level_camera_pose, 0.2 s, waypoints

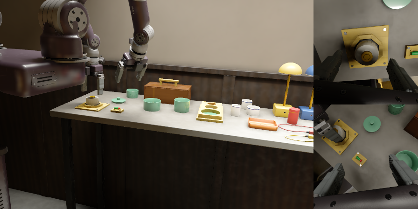R -114 220 1148, -30 84 45, 83 0 56, 94. L -290 299 1218, -1 100 0, 85 1 -53, 94. Base. Camera 379, 1 28 96, 100 -4 0
R471555537470584545583500556094 L427575554499600500585501447094 B500500500

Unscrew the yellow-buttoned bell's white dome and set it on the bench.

L428577554499600500585501447078
